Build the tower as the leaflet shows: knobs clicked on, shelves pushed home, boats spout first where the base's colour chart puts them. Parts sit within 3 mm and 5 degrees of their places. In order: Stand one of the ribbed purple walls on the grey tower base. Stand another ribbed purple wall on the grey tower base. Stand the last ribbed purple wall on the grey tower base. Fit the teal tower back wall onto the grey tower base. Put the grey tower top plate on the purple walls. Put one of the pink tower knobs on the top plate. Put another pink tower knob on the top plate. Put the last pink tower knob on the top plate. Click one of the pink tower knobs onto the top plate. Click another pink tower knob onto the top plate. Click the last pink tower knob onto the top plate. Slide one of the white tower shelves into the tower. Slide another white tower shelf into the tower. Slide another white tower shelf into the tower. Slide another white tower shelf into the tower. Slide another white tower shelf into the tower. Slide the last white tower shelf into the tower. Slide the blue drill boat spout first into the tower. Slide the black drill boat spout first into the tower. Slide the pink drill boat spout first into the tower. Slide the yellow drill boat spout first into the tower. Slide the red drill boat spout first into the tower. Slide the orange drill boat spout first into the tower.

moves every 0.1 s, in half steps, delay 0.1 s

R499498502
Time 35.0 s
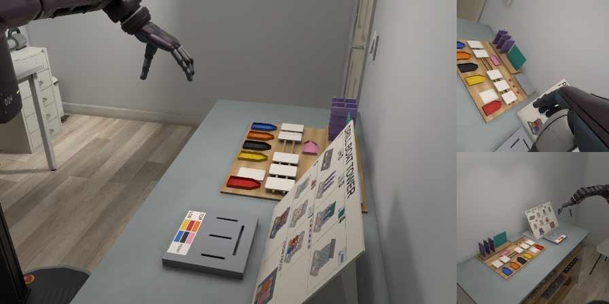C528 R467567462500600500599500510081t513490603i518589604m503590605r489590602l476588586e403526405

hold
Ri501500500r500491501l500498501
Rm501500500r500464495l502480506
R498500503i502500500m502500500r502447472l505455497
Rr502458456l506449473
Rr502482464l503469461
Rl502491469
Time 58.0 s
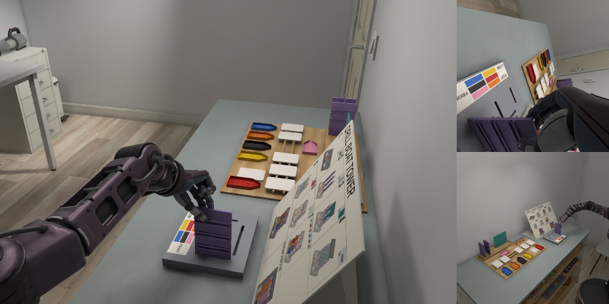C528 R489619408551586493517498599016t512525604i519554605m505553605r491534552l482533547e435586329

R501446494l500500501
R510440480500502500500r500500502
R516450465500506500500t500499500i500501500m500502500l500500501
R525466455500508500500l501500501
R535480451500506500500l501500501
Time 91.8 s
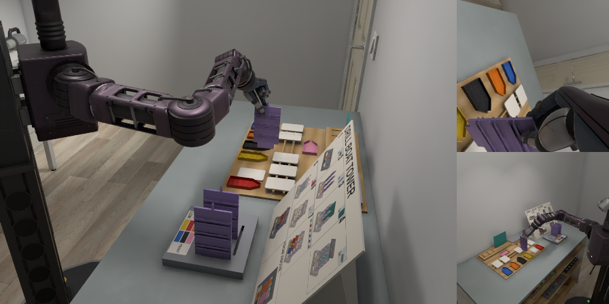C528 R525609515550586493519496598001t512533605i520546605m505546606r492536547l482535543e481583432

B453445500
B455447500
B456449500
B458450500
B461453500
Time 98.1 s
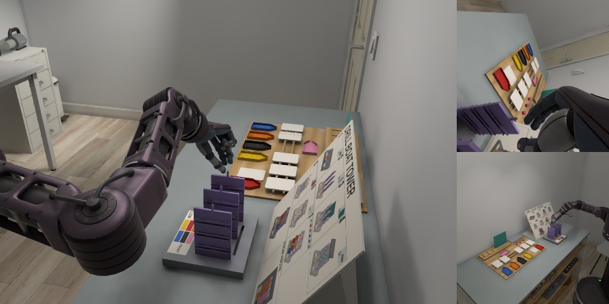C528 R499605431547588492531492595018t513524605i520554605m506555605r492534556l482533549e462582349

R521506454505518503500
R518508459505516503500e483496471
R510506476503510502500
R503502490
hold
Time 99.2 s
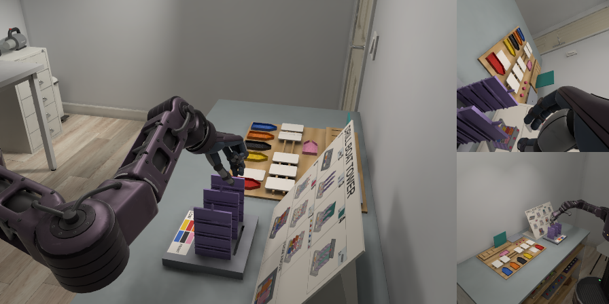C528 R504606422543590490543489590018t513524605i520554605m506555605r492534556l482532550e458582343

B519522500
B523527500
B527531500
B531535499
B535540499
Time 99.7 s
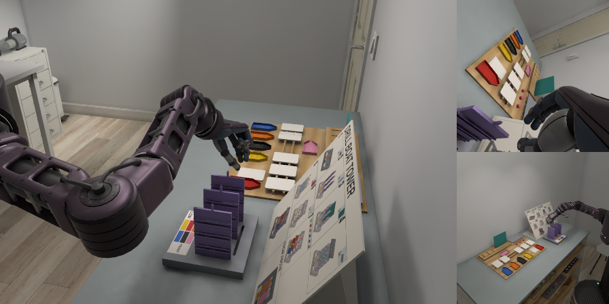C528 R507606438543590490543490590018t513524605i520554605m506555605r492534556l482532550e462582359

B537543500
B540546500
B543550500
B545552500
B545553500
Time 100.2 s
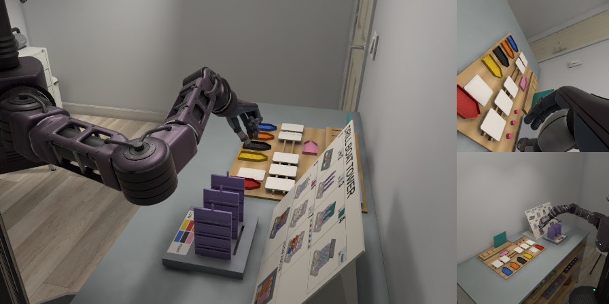C528 R515606468543590490543489590018t513524605i520554605m506555605r492534556l482532550e469582389

B548555499
B548555499
B548555500
B548556500
B548556500
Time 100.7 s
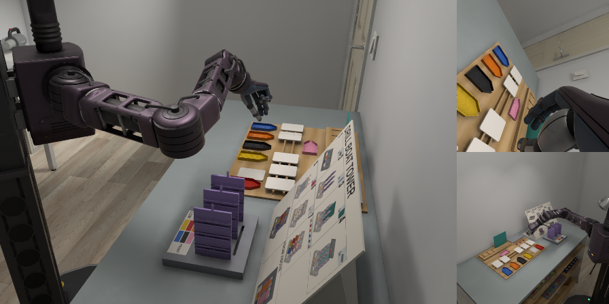C528 R524606505543590490543490590018t513524605i520554605m506555605r492534556l482532550e478582426

B546554500
B545552500
B542549499
R498498499500502500500 B540546499
B537543500
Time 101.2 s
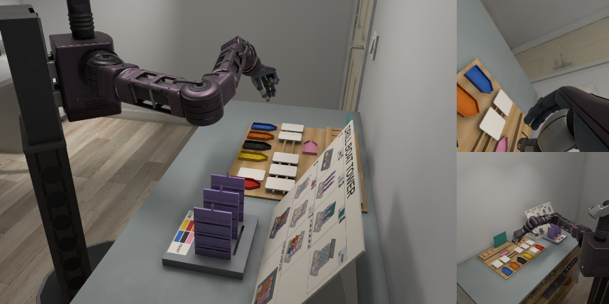C528 R533606542543590489543490590018t513524605i520554605m506555605r492534556l482532550e487582463

R496498500500500500500 B535541500
B531536500
B528532500
B524527500
B519522499
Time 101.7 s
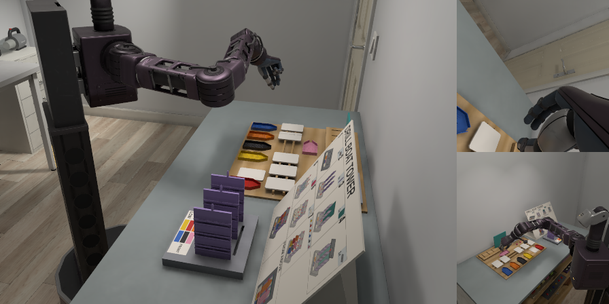C528 R539606569543590489544490589018t513524605i520554605m506555605r492534556l482532550e493582489

B514517500
B510512500
B506507500
hold
hold
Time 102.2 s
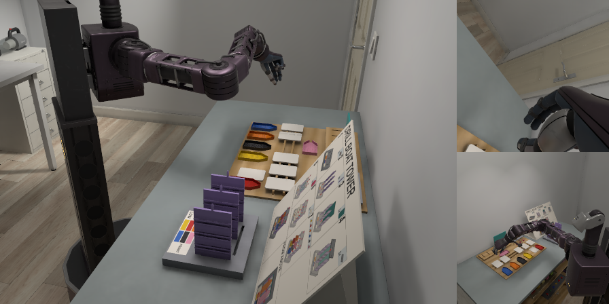C528 R542606579543590489544490589018t513524605i520554605m506555605r492534556l482532550e496582500

hold
hold
hold
R510494492502508501500
R522490479505518503500
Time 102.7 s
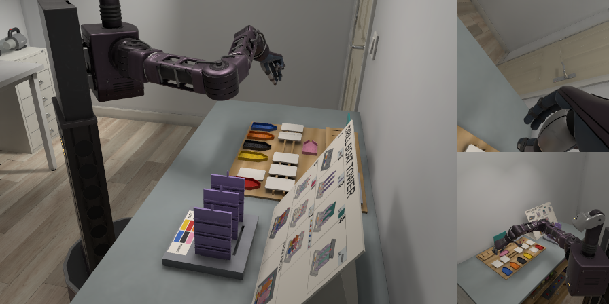C528 R542606579543590489544490589018t513524605i520554605m506555605r492534556l482532550e496582500

R534486467509526505500
R539484463510530506500
R536486468507526507500
R528490473506520506500
R527492474505520503500
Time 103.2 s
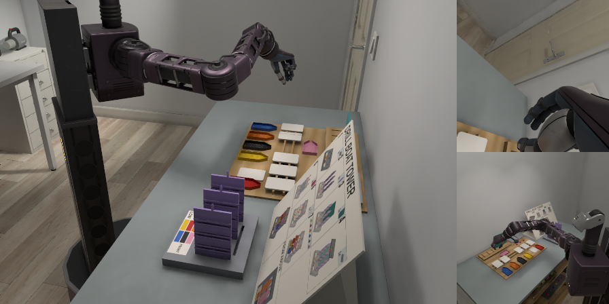C528 R550603571536592487562487578018t513524605i520554605m506555605r492534556l482532550e495581499

R529490468507524504500
R536488461509528505500
R542488451510532506500
R545490445510534506500
R543490444509534508500
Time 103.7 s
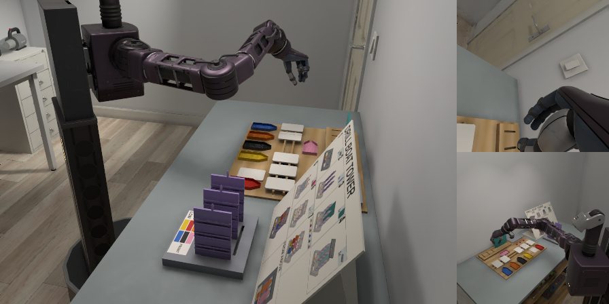C528 R559601562528595486578486561018t513524605i520554605m506555605r492534556l482532550e495581499

R534490453507528507500
R526492462505522503500
R522494464505520503500
R524496461505522503500
R531498449507526504500e498492499
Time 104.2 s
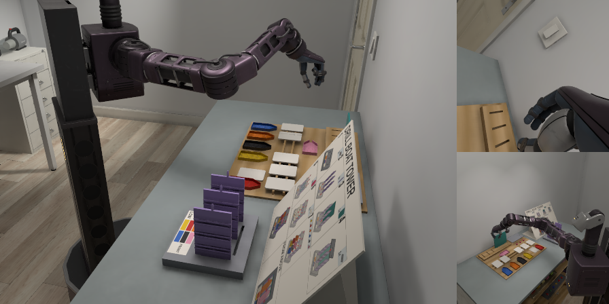C528 R568599550519597488591487539018t513524605i520554605m506555605r492534556l482532550e495580499

R537498436509530505500
R539502428509534508500
R539506428509534508500
R536508433510532506500
R531512442509528505500
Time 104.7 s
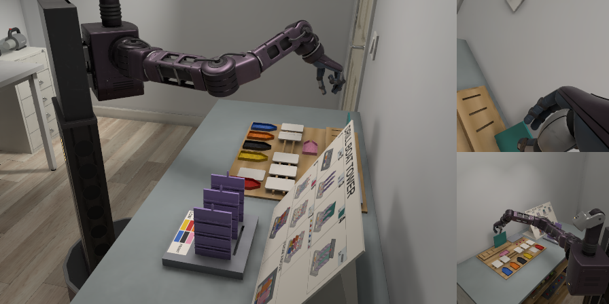C528 R578600533509599492599492512018t513524605i520554605m506555605r492534556l482532550e496579500

R524514454505522503500
R518516462503518502500
R521526459505522503500
R525536452506526506500
R523536455506522506500
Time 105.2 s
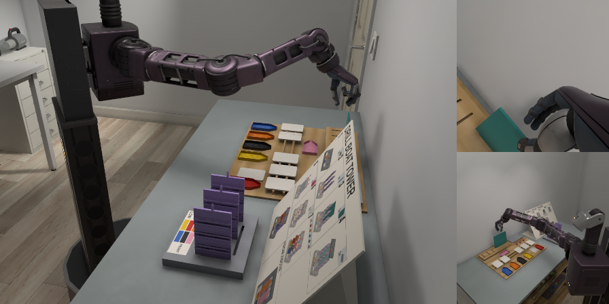C528 R585605520504600497599496490018t513524605i520554605m506555605r492534556l482532550e498579504

R515530467505516503500
R506516483502510501500
hold
hold
hold
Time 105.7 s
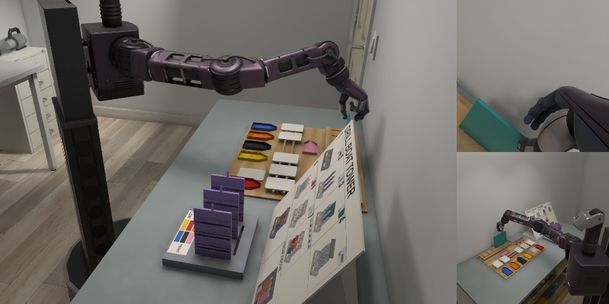C528 R589611513500600500597500477018t513524605i520554605m506555605r492534556l482532550e500580508

R497514501501500498500
R497532501
R497536501
R499530502
R498516503
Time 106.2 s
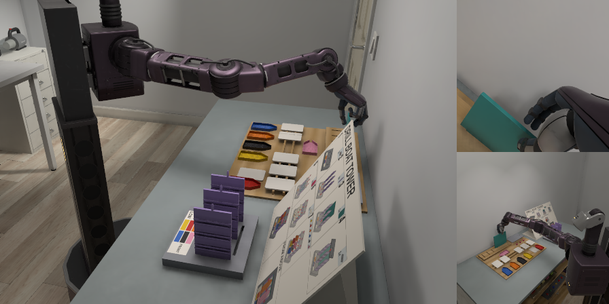C528 R589617513501600500597499477018t513524605i520554605m506555605r492534556l482532550e500583507

R496504502
hold
R497498501t500506500i500495500m500495500
hold
Rt500506500i500495500m500495500
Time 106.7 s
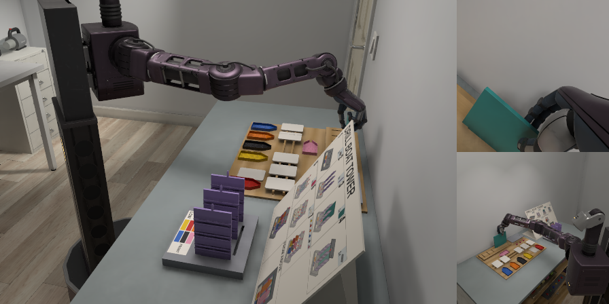C528 R589619513501600500597499477016t513525605i520553605m506554605r492534556l482532550e499584507

Rt500505500i500495500m500495500
Rt500505500i500495500m500495500
Rt500505500i500494500m500495500
Rt500502499i500497499m500499499
Rt500507497i499497498m499498498r500500499
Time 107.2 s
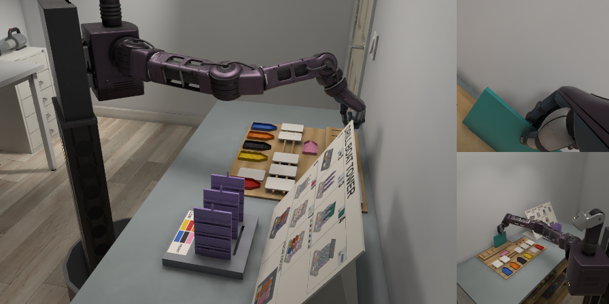C528 R589619513501600500597499477002t513531605i520546606m506547606r492534556l482532550e500584507

Rt501512495i499496497m499496497r500500497l500500498
Rt501513495i499495498m499495498l501500498
Rl501500498
Rt501511496r500500498l501500498
Rr500500498
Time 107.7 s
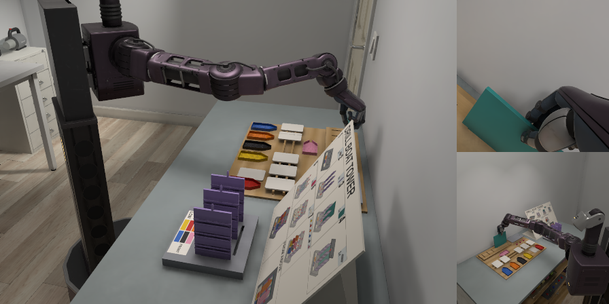C528 R589619513501600500597499477001t513533604i520546605m505547605r492534553l483532548e500584507

Ri498494497r500500498l500500498
hold
Rr500500498l500500498
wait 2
Ri499494498r500501498l500501499
hold
R495496501
hold
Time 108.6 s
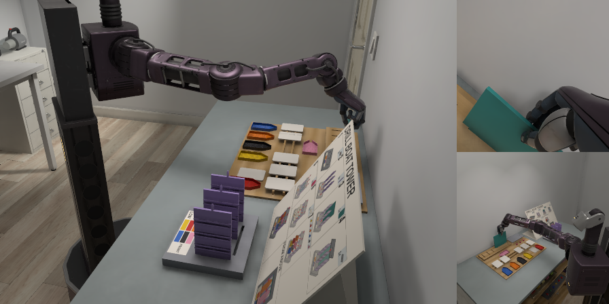C528 R589619513501600500597499477001t513533604i519546605m505546605r492534548l482533544e500584507

hold
Rr499501499l500501499
hold
R497486501
R497466501
R493450512
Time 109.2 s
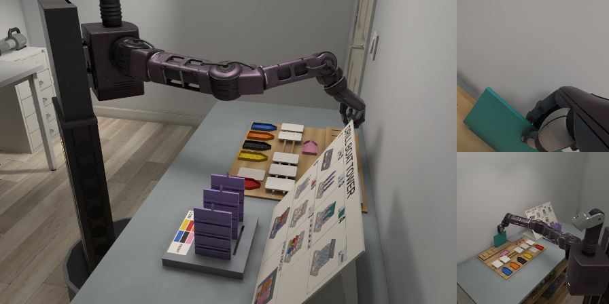C528 R589618513501600500597499477001t513533604i520546605m505546605r491535547l482535543e499584506

R485444528
R479450539
R477462542
R475468545500498500500
R472470553
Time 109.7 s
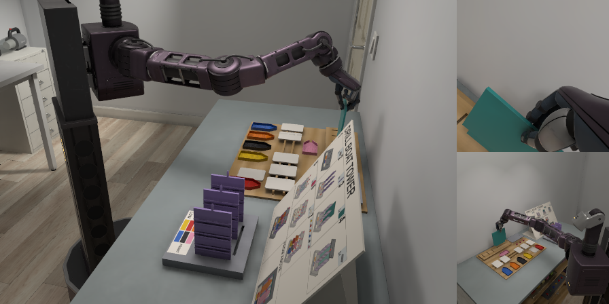C528 R585606521501600500597499477001t513533604i520546605m505546605r491535547l482535543e499580506

R467466566
R459464578
R459466576e494436499
R467474557500500500500e493444500
R479482534e496468502
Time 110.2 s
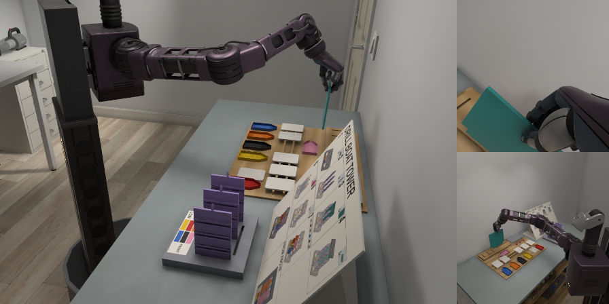C528 R576598538501600500598499478001t513533604i520546605m505546605r491535547l482535543e499573505

R491490515
hold
hold
hold
B499499500
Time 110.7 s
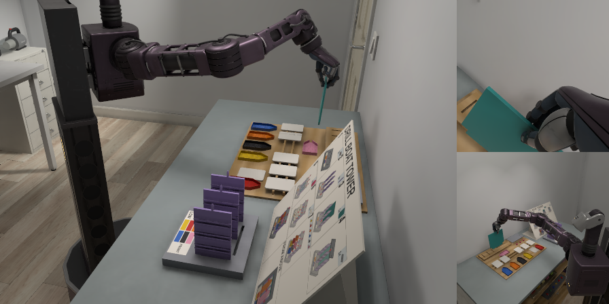C528 R575597541501600500598499478001t513533604i520546605m505546605r491535547l482535543e498568506

B495496500
B488491500
B482486500
B476482500
B471478500
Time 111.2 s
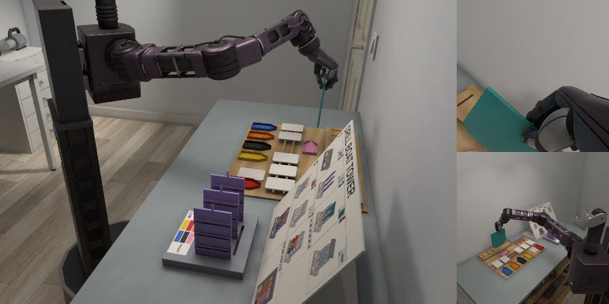C528 R572597535501600500598499478001t513533604i520546605m505546605r491535547l482535543e496569501

B465473500
Rt500510497m500494497r500501500l500501500 B460469500
B456467499
B453464499
B450461500
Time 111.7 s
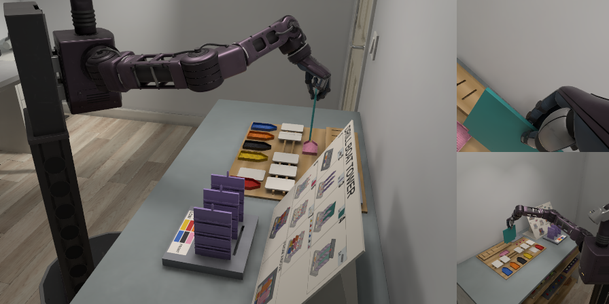C528 R561597511501600500598499478001t512533605i519546605m505546605r491536547l482535543e485569479

B447459500
B444458500
B443457499
B442455499
B442456500
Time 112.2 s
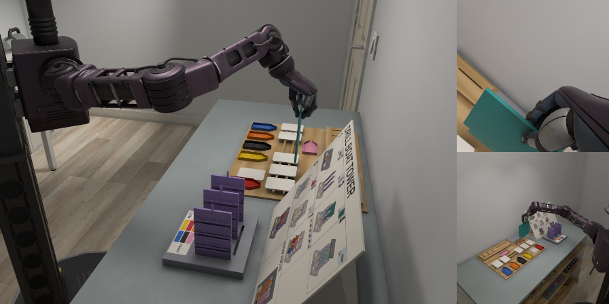C528 R544597478501600500598499478001t512533605i519546605m505546605r491536547l482535543e469569446

B442456500
B444457500
B446458499
B448460500
B451463500
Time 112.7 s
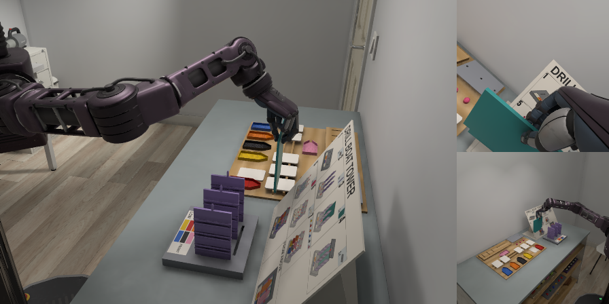C528 R528597443501600500597499478001t512533605i519546605m505546605r491536547l482535543e453568412

Rt501511496m500495498 B455466500
B460470499
B465473500
B470477500
B475481500
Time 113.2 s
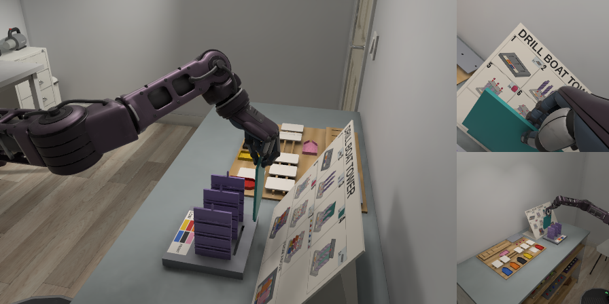C528 R516596418501600500597499478001t512533605i519546605m506546605r491536547l482535543e440568385

B481485499
B487490500
B493495500
hold
hold
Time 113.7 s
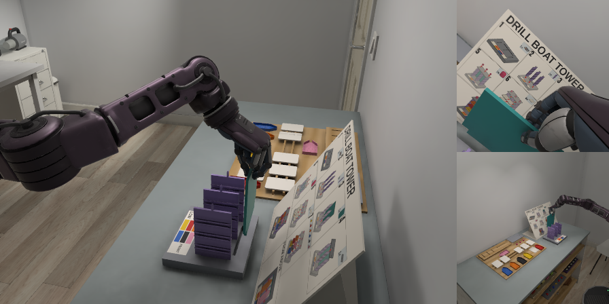C528 R512596409501600500597499478001t512533605i519546605m506546605r491536547l482535543e435568375

hold
hold
hold
hold
hold
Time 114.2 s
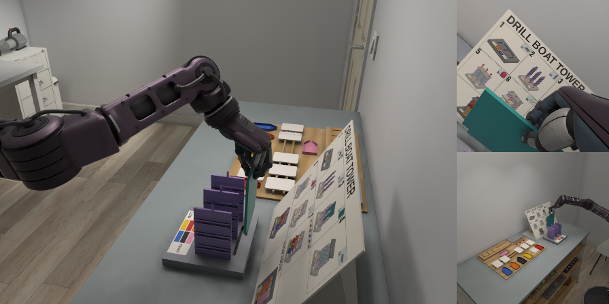C528 R512597410501600500597499478001t512533605i519546605m506546605r491536547l482535543e435568375

R493522512e498500496
R488544520499498497500e493502489
R485552521499496497500e495502490
R486548519e497504493
R486546519501498498500
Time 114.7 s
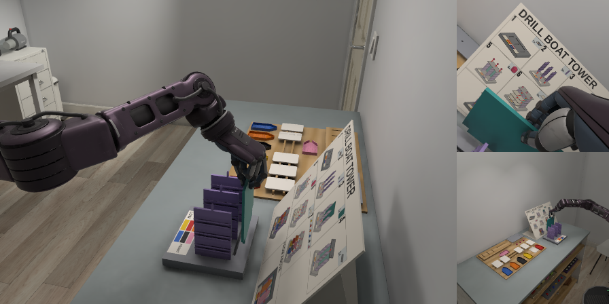C528 R510605413503600499598497479001t512533605i519546605m506546605r491536547l482535543e434569374

R489542519499498497500
R493526512
hold
hold
hold
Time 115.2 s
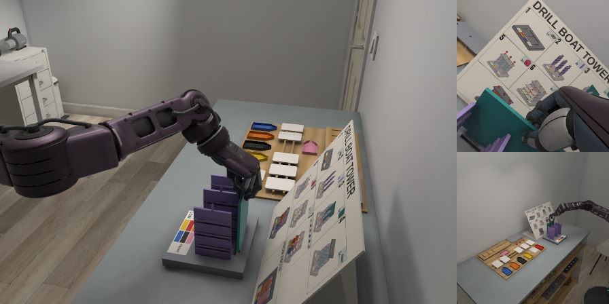C528 R508613416504600499598496480001t512533605i519546605m506546605r491536547l482535543e434571373

R495498501
R491500504500504500500
R488502504500506500500
R488504504503508499500
R491504504
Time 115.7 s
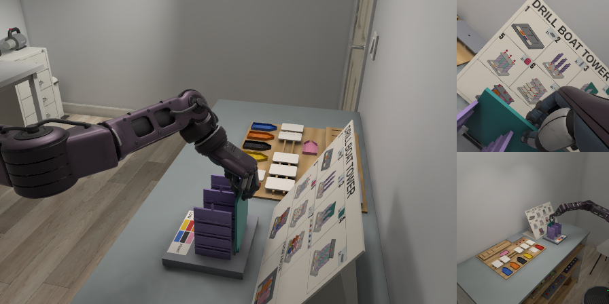C528 R507613416504600499597496477001t512533605i519546605m506546605r491536547l482535543e434571373

R493506503t502511496m499494497
R495510501
R497510501
R497510501
R497510501
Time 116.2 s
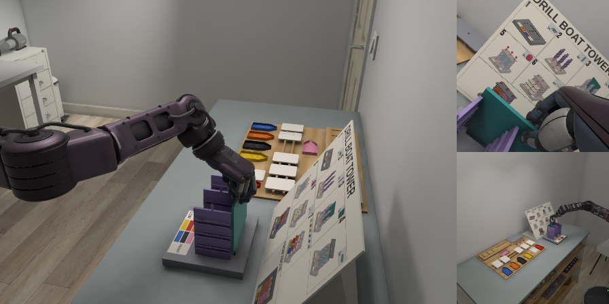C528 R506616417504600500597496476001t513533604i519546605m505546605r491536547l482535543e434572372

R497512501
R499498502
hold
hold
hold
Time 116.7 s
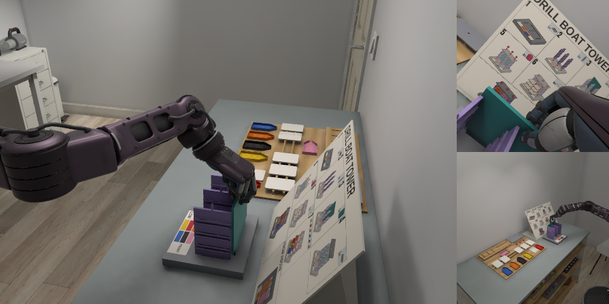C528 R506616417504600500597496476001t513533604i519546605m505546605r491536547l482535543e434572372

hold
hold
hold
R497504501
R497508501
R497510501
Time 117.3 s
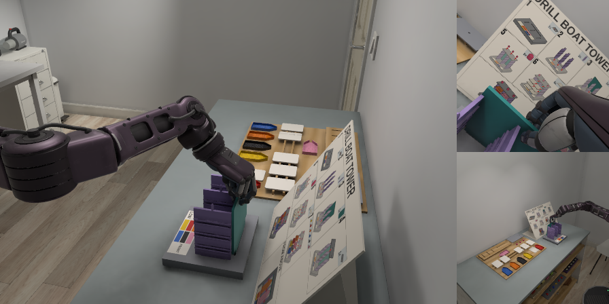C528 R506617417504600500597496476001t513533604i519546605m505546605r491536547l482535543e434573372

R499510502
R499512502
R498510503
hold
hold
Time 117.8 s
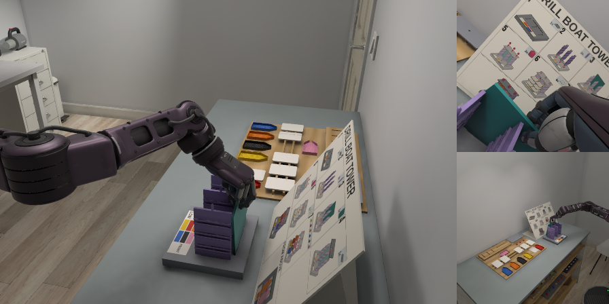C528 R506619416504600501597496476000t512533604i519546605m505546605r491536547l482535543e434573372

hold
R499496502497502501500
R499486502
R498480503492500502500
R495480504486500503500e507482516
R495482504484500504500e510476522
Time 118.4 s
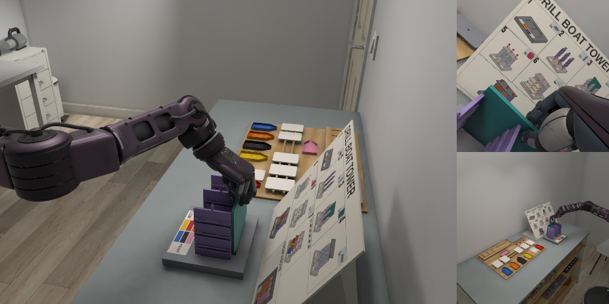C528 R506616417503600496597496476001t513533604i519546605m505546605r491536547l482535543e435573373

R497486505484500504500e508478521
R500486504485500502500e508482521
R500488504486500503500e506482520
R498490503492500502500
hold
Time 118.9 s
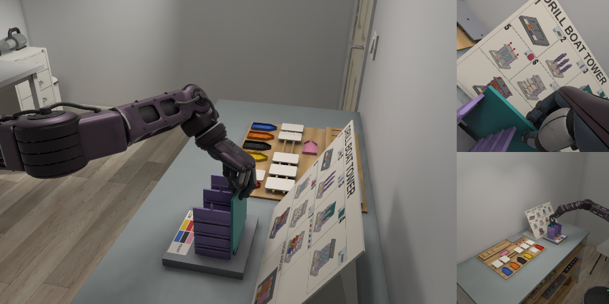C528 R506613417500599483597496476001t513533604i519546605m505546605r491536547l482535543e437567379

R496498500498500499500
hold
hold
hold
hold
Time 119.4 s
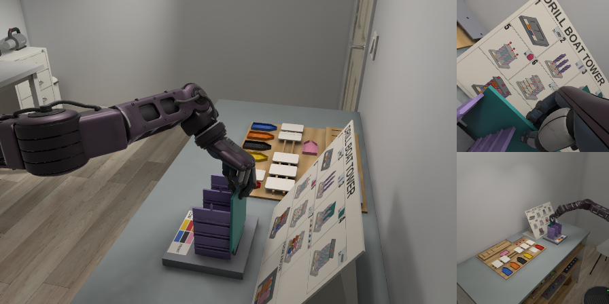C528 R506613417500598482597496476001t513533604i519546605m505546605r491536547l482535543e437567379

R499500502
hold
hold
hold
R497498501507500500500
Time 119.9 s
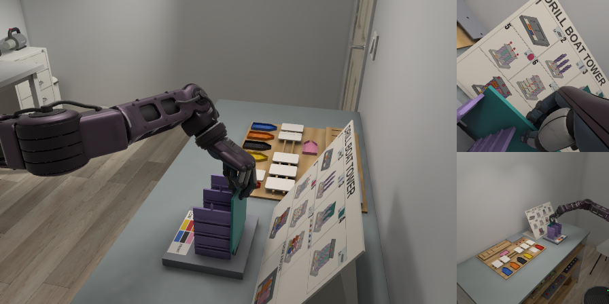C528 R506614417500598482597496476001t513533604i519546605m505546605r491536547l482535543e437567380

R498500499513500501500e492498486
R498500496516500500500
R499498497516500500500e492496486
R498498499
hold
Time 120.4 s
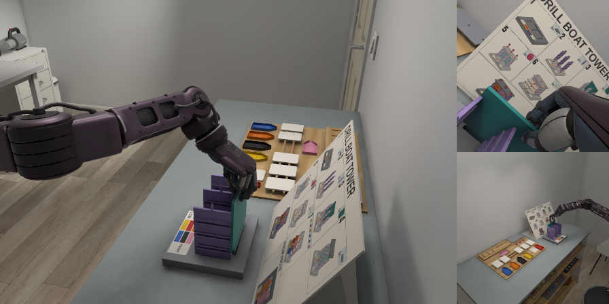C528 R506614417499600494597499476001t513533604i519546605m505546605r491536547l482535543e436567377

hold
hold
R497500501503498499500
R497502501505498499500
R497500501504498500500
Rt500511496
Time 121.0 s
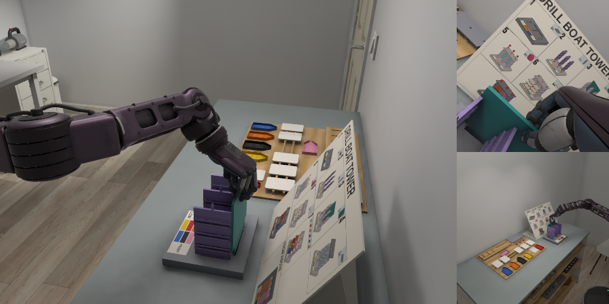C528 R506614417499600496597500477001t513533604i520546605m505546605r491536547l482535543e435567376

R497498501
hold
hold
hold
hold
